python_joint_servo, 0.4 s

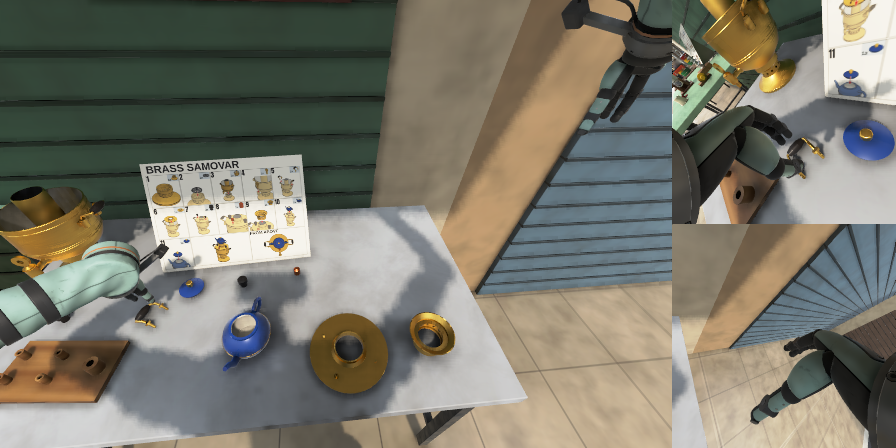R joints 130 87 -99 90 -143 123 -142, 520 -440 480, 1 0 -100, 50 -87 1, 81, tips 13 -10 103, 18 89 104, 3 90 105. L joints 51 66 -54 94 71 -96 141, 548 386 85, 8 -15 -99, -42 -90 10, 32, tips 13 -17 104, 20 -62 105, 5 -61 105. Torso joints 220. Base. Camera 162 -9 629, 73 -9 -67, -10 -99 2
right.servo_j([2.268, 1.525, -1.732, 1.568, -2.504, 2.139, -2.475])
right.gripper.move(0.081)
right.move_thumb(0.013, -0.010, 0.103)
right.move_index(0.018, 0.089, 0.104)
right.move_middle(0.003, 0.090, 0.105)
left.servo_j([0.885, 1.148, -0.945, 1.645, 1.231, -1.681, 2.459])
left.gripper.move(0.032)
left.move_thumb(0.013, -0.017, 0.104)
left.move_index(0.020, -0.062, 0.105)
left.move_middle(0.005, -0.061, 0.105)
torso.move(0.220)
base.move(0.000, 0.000, 0.000)

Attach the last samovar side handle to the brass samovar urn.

right.servo_j([2.270, 1.527, -1.732, 1.569, -2.505, 2.141, -2.476])
left.servo_j([0.862, 1.108, -0.950, 1.478, 1.195, -1.615, 2.472])
left.move_thumb(0.012, -0.017, 0.104)
left.move_index(0.020, -0.061, 0.105)
